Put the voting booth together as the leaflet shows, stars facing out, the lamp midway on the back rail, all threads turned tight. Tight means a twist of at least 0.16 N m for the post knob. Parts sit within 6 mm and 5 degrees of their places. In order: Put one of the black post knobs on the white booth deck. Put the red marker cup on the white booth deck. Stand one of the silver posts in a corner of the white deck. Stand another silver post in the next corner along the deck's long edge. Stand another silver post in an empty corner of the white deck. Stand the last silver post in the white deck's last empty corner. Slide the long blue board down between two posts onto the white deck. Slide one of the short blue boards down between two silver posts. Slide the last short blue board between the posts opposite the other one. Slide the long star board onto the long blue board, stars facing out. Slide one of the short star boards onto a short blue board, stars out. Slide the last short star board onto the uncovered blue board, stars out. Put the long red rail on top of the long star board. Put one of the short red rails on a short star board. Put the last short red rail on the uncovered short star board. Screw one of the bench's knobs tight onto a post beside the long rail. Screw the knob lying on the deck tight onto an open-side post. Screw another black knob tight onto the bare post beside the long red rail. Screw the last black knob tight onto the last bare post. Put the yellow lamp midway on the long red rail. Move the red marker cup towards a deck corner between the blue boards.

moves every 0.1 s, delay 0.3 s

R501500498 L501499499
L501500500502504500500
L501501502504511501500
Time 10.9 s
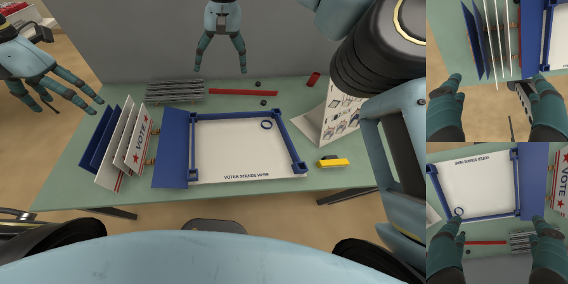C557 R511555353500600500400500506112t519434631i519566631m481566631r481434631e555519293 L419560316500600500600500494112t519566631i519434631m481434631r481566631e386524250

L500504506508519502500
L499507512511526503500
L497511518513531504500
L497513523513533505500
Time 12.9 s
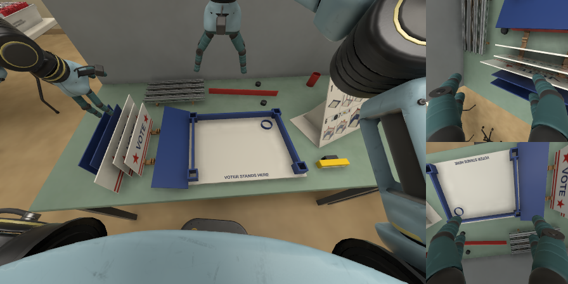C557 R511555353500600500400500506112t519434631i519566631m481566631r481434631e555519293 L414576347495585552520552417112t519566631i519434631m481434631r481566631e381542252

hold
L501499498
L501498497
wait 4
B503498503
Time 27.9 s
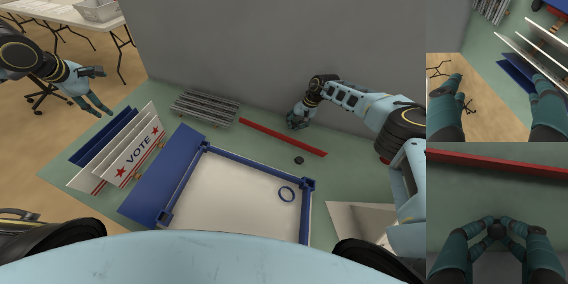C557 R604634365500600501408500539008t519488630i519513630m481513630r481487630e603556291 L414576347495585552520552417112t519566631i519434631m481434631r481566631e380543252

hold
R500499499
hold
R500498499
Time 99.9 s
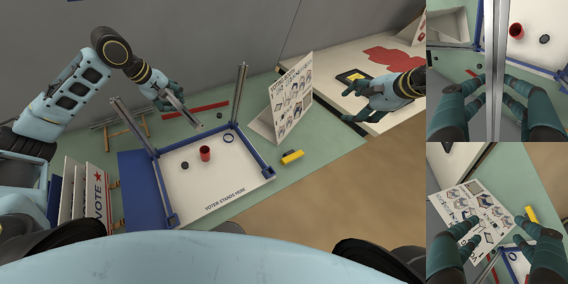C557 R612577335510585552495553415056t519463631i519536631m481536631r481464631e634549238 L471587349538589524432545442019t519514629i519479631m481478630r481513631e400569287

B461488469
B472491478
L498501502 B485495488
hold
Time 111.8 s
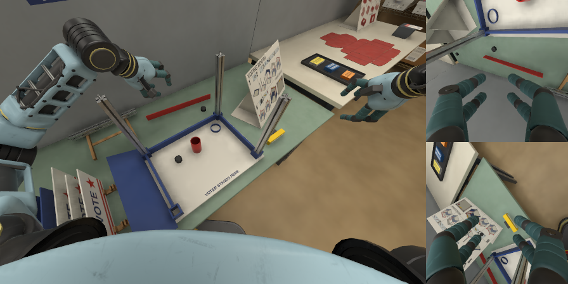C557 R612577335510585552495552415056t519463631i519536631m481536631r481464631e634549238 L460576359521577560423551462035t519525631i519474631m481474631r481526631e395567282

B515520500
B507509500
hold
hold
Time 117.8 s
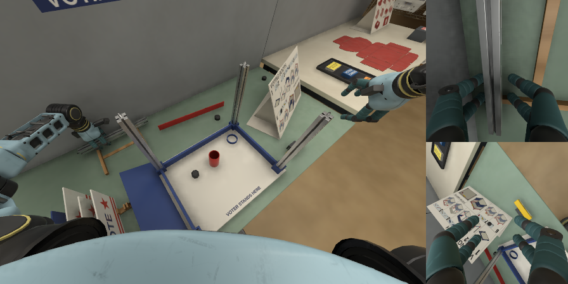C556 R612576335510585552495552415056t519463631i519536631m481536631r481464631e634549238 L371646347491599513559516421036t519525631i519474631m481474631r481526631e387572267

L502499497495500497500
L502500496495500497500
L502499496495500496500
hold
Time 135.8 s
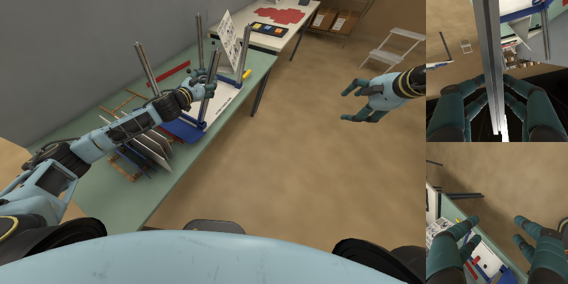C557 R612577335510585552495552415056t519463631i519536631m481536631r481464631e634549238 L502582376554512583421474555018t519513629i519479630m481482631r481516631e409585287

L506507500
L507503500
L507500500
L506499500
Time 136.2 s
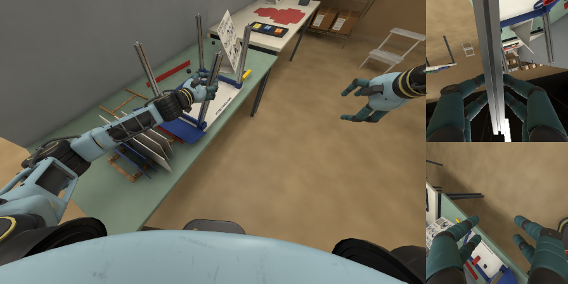C557 R612577335510585552495552415056t519463631i519536631m481536631r481464631e634549238 L503585376555516582423473557018t519513629i519479630m481482631r481516631e409584288

L502499499500500499500
L498500498500500497500
L494501498500500496500
L490502497501500495500
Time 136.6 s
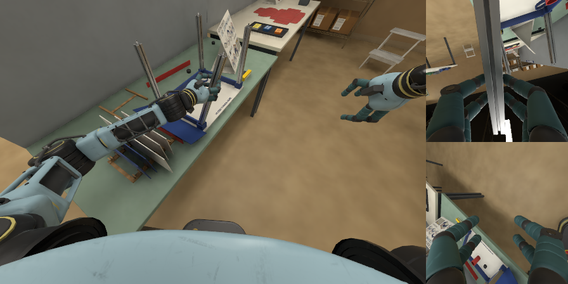C557 R612577335510585552495552415056t519463631i519536631m481536631r481464631e634549238 L505586377555517582423472557018t519513629i519479630m481482631r481516631e411585289

L486502496501500493500
L481501495502500490500
L478500495502500489500
L477500494502500489500
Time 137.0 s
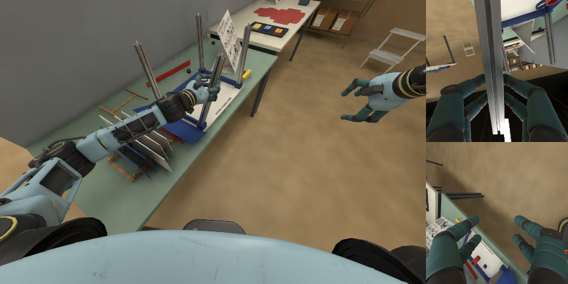C557 R612577335510585552495552415056t519463631i519536631m481536631r481464631e634549238 L504586376555515582422474557018t519513629i519479630m481482631r481516631e411586288

L476501494502500489500
L477503494502500489500
L476504495502500488500
L479505495502500490500
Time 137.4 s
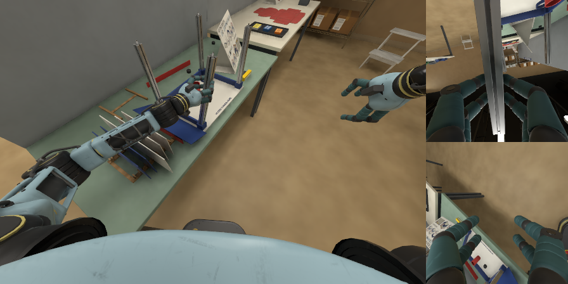C557 R612577335510585552495552415056t519463631i519536631m481536631r481464631e634549238 L498587375556508582420481557018t519513629i519479630m481482631r481516630e407589282

L485505496
L492506497
L497509498
L499511499
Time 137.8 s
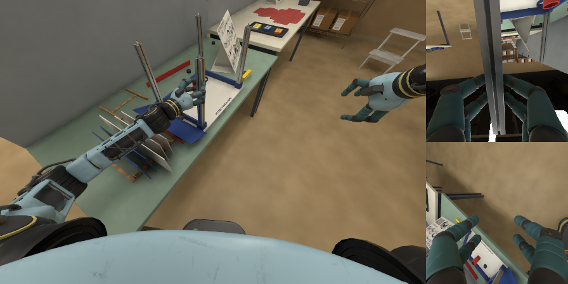C557 R612577335510585552495552415056t519463631i519536631m481536631r481464631e634549238 L491588374557499582418489557018t519513629i519479630m481482631r481516630e405595274

L499512499
L499510499
L499507499
L499505499
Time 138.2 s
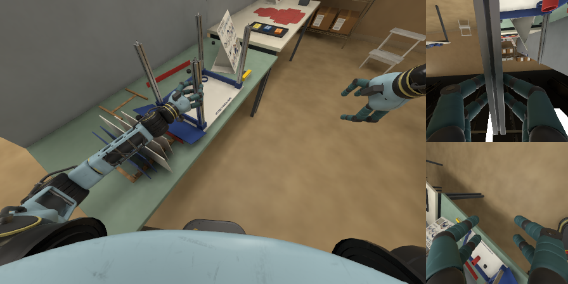C557 R612577335510585552495552415056t519463631i519536631m481536631r481464631e634549238 L489590373557497582418491557018t519513629i519479630m481482631r481516630e406598271

hold
hold
Lt500478489i501534482m501536478r501466479
Lt500491497i500515495m500517494r500484494
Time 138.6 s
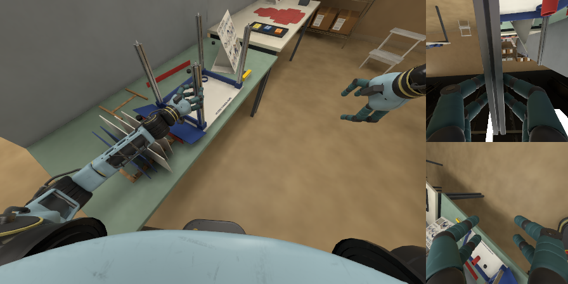C556 R612577335510585552495552415056t519463631i519536631m481536631r481464631e634549238 L489593373557497582418491556018t519513629i519479630m481482631r481516630e408600270

Lt500501500i500499500m500499500r500501500
L500500499500500500500t500503500i500497500m500497500r500503500
Lt500504500i500496500m500496500r500504500
L500500499t500509500i500493500m500494499r500507499
Lt500510501i500493501m500494500r500507500
Lt500507501i500498501m500496500r500505500
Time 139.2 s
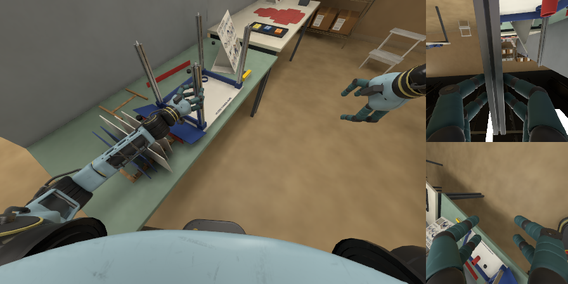C556 R612577335510585552495552415056t519463631i519536631m481536631r481464631e634549238 L489594373557497582418491556023t518515630i519476630m481480631r481519631e408600270

L498499498i500503501
L494493492i500504500
L489486485
L486480480
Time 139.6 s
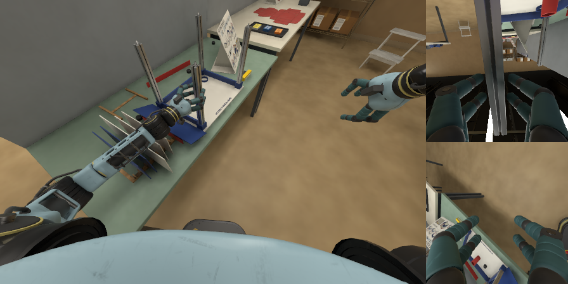C556 R612577335510585552495552415056t519463631i519536631m481536631r481464631e634549238 L489594373557497582418491556038t518525631i519471631m481474631r481525631e408600270

L486479479
L489484484
L494490490
hold
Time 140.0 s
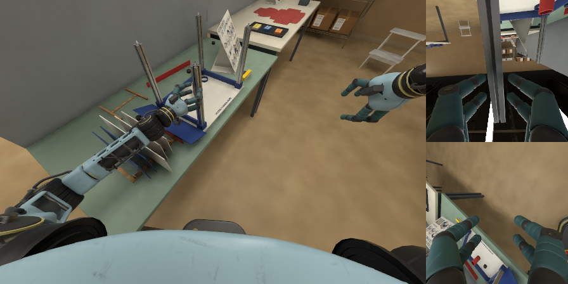C556 R612577335510585552495552415056t519463631i519536631m481536631r481464631e634549238 L486590369557497582418491556036t518526631i519474631m481474631r481526631e404598268

hold
hold
hold
L499499499
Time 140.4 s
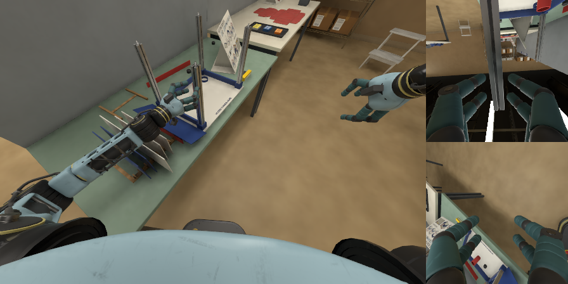C556 R612577335510585552495552415056t519463631i519536631m481536631r481464631e634549238 L484587366557497582418491556035t518526631i519474631m481474631r481526631e400595266

R499495499e500495501 L499496499e500496501
R499490499e500490501 L499491499e500490501
R499484499e500484501 L499484499e501484501
R499478499e500478501 L499478499e501478501
R500472499e500474501 L499472499e500473502
R500466499e500471502 L500466499e499469503
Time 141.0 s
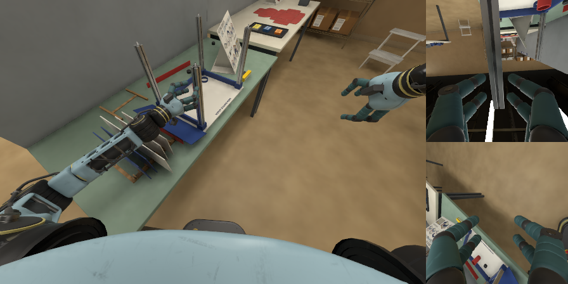C556 R612576335510585552495552415056t519463631i519536631m481536631r481464631e634550238 L484586366557497582418491556035t518526631i519474631m481474631r481526631e400596266

R499466499e500470502 L500466499e499468503
R499468499e500470501 L500468499e500469502
R499469499e500470501 L499469499e500470501
R499469499e500470501 L499470499e500471501
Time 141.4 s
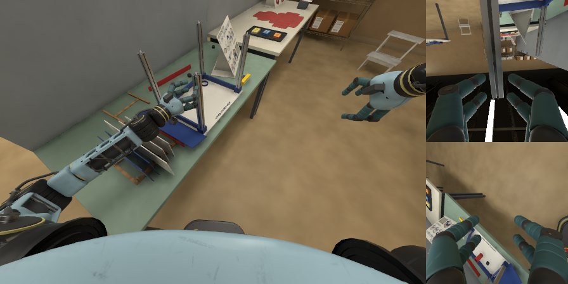C556 R612576335510585552495552415056t519463631i519536631m481536631r481464631e634550238 L484585366557497582418491556035t518526631i519474631m481474631r481526631e400596266

R499471499e500471501 L499471499e500472501
R499473499e500473501 L499473499e501473500
R500472499e500472501 L499472499e501473500
R500471499e500471501 L499471499e501472501
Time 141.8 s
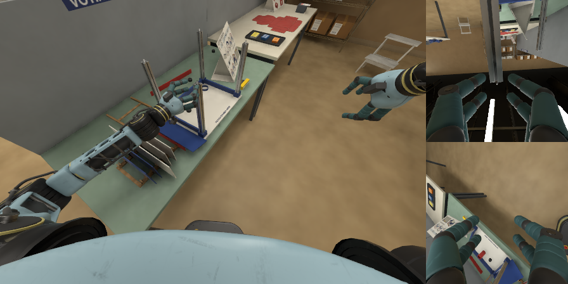C556 R612575335510585552495552415056t519463631i519536631m481536631r481464631e634550238 L484585366557497582418491556035t518526631i519474631m481474631r481526631e399595266

R500471499e500471500 L500471499e501472501
R499471498e500471501 L500471499e500472501
R499473498e500472501 L499473499e501473500
R499472499e500472501 L499472499e500472500
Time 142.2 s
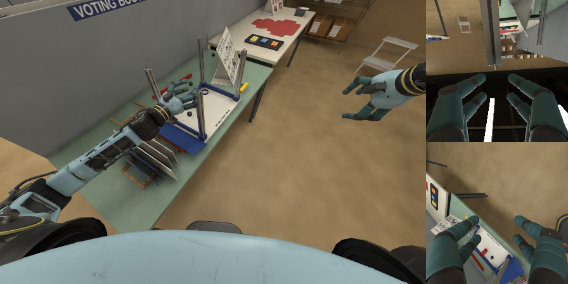C556 R612575335510585552495552415056t519463631i519536631m481536631r481464631e634549238 L484585366557497582418491556035t518526631i519474631m481474631r481526631e399594266

R499472499e500472501 L499472499e500472500
R499470499e500471501 L499471499e500471501
R499470499e500471501 L499471499e500471501
R499470499e500471501 L499471498e500472501
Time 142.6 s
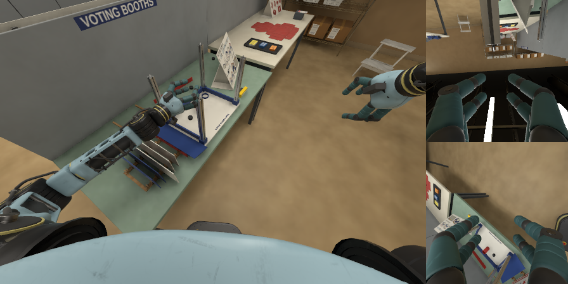C556 R612575335510585552495552415056t519463631i519536631m481536631r481464631e634550238 L484585366557497582418491556035t518526631i519474631m481474631r481526631e399595266

R499472499e500473501 L499472498e501473500
R499473499e500473501 L500473498e501473500
R500474498e500472500 L500474499e502474500
R500476499e500472499 L500476499e503475499
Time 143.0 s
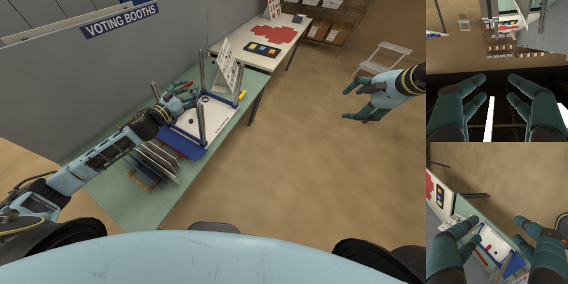C556 R612575335510585552495552415056t519463631i519536631m481536631r481464631e634550238 L484585366557497582418491556035t518526631i519474631m481474631r481526631e399595266

R500480499e500476499 L499481499e503480498
R499487499e500484500 L499487499e502486499
hold
L499497499
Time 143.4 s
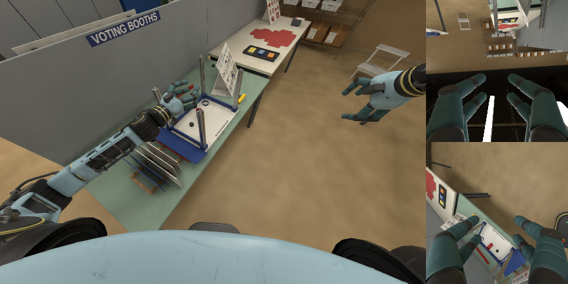C556 R612576335510585552495553415056t519463631i519536631m481536631r481464631e634550238 L484586366557497582418491556035t518526631i519474631m481474631r481526631e400596266

hold
hold
hold
L498497491493497499500t500495500i500505500m500505500r500496500
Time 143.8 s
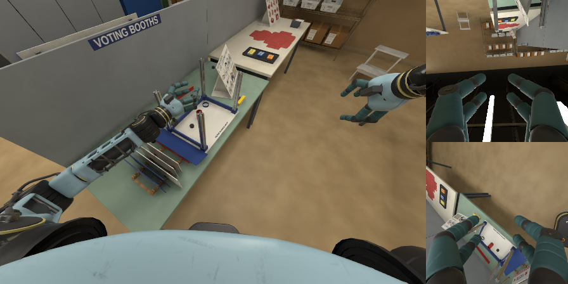C556 R612577335510585552495552415056t519463631i519536631m481536631r481464631e634549238 L484587366557497582418491556035t518526631i519474631m481474631r481526631e400595266

L498499483485494499500
L501511475475491499500t500495500m500505500r500496500
L506527470469489498500t500496500i500505500m500505500r500496500
L511544468466486497500t500499500i500501500m500501500r500499500
L513556468465484496500t500494498i500510497m500510497r500491497
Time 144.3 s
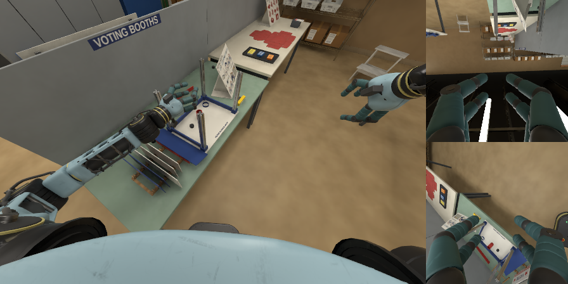C556 R612577335510585552495552415056t519463631i519536631m481536631r481464631e634549238 L484587364555501584416495555029t518522631i519477631m481477631r481524631e398593266

L512566469465482494500t500499500i500501500m500501500r500498500
L509571471466480492500t500495499i500508498m500508498r500493498
L505575472469477490500t500502501i500497501m500498501r500503501
L500578472472475489500m500498501r500502501
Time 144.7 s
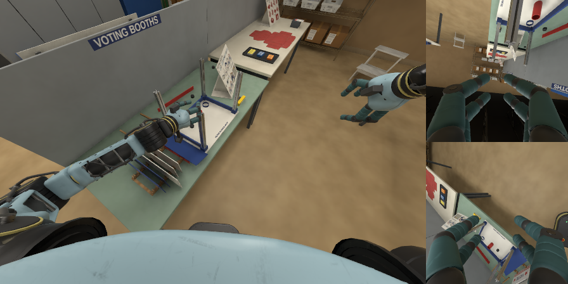C556 R612577336510585552495552415056t519463631i519536631m481536631r481464631e634549238 L487598355543529585410515540021t518519631i519481631m481481631r481520630e399593267

L495580473475473488500
L489580474477471487500i500498501r500501501
L483580476480469485500e521522470
L479580479483468484500
